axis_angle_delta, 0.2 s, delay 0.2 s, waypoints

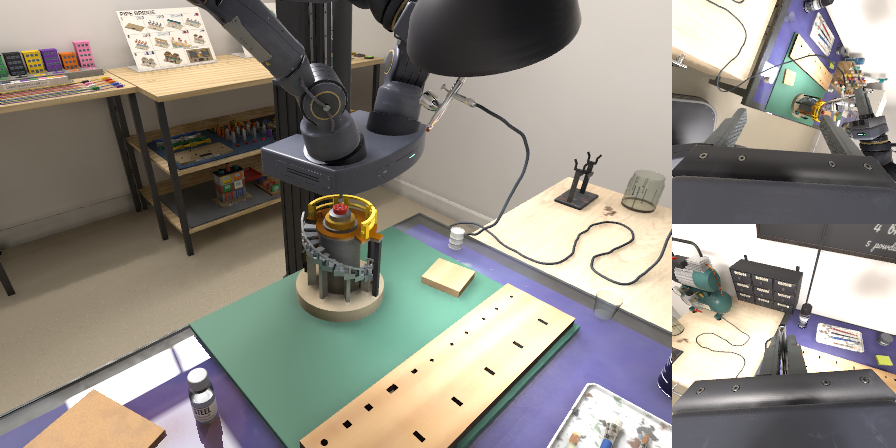R 466 -322 365, 88 9 -46, 17 -98 13, 9. L 381 -40 371, 28 -61 -74, 14 -73 66, 97. Base. Camera 722 -985 488, -53 68 -51, 79 62 0

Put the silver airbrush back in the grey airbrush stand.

right position: 0.7 9.6 -0.9; rotation: -0.61 0.01 -0.80 16.1; gripper: 0.0
left position: -2.1 10.1 0.2; rotation: 0.94 -0.23 0.24 13.9
base: 0.0 0.0 0.0
